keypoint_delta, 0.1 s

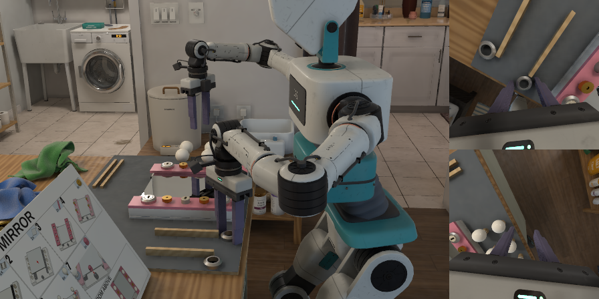R -98 532 1699, 0 100 0, 63 0 77, 54. L -1 629 1097, 0 100 0, -56 0 83, 57. Base. Camera 651, -1 35 94, 100 2 0

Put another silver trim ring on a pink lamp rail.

R500500500 L500500500512500482488500517 B500500500
